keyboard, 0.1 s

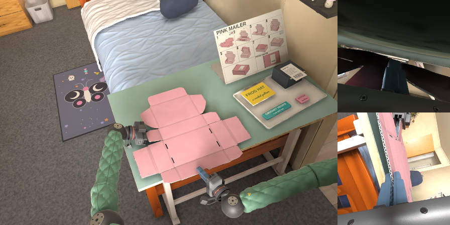R 22 1107 617, -56 9 82, 0 -99 11, 2. L -162 1108 833, 90 39 19, -21 0 98, 0. Base. Camera 1129, -8 75 65, 99 10 0

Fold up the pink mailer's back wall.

R> f3 z28
